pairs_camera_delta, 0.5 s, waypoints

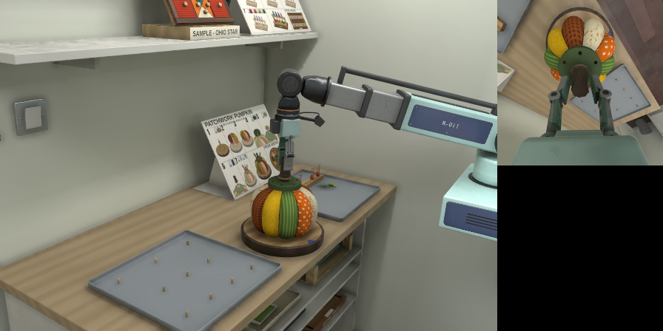R 105 -8 1376, -3 95 32, 25 31 -92, 37. Base. Camera 661, 2 -95 -32

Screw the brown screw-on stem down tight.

position x=+0 y=-1 z=+1 rotation rx=+1.3 ry=-50.4 rz=-16.8 | base forward=-1 left=+0 turn_left=+0.0
